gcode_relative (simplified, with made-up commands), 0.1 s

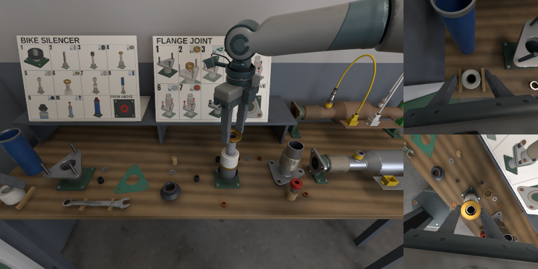R 595 -91 220, 0 -1 -100, 70 -71 0, 55. L 523 628 62, 41 3 -91, 9 -100 0, 80. Base. Head 0 40. Camera 140 2 595, 77 0 -64, 0 -100 0

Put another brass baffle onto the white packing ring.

T1 G91 G1 X0.2 Y-0.1 Z-11.4 A0.0 B0.0 C0.0 S45.5
T2 G91 G1 X-0.7 Y0.0 Z-5.5
